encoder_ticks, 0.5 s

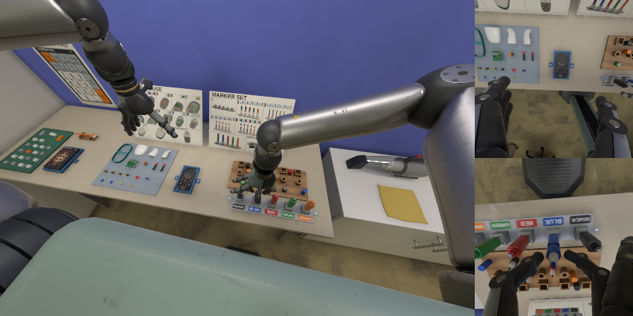R joints 100 10 -115 114 -65 0 100, 397 -11 127, 0 0 -100, -4 100 0, 31, tips 0 -25 145, 23 100 131, 0 24 147, -23 100 132. L joints 147 60 -138 116 -82 24 -133, 447 378 329, 0 0 -100, 0 -100 0, 126, tips 0 76 145, 23 -74 147, 0 -74 147, -23 -74 147. Torso joints 813. Base. Camera 127 17 710, 57 12 -81, 21 -98 0
3190,2159,744,3345,1305,2049,3183,31,0,-25,145,23,100,131,0,24,147,-23,100,132,3715,2728,478,3370,1110,2317,530,126,0,76,145,23,-74,147,0,-74,147,-23,-74,147,813,0,0,2048

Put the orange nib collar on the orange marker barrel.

3251,2153,780,3295,1282,2141,3015,31,0,-25,145,23,103,129,0,24,147,-23,104,128,3713,2728,478,3367,1111,2317,528,126,0,76,145,23,-74,147,0,-74,147,-23,-74,147,813,0,0,2048
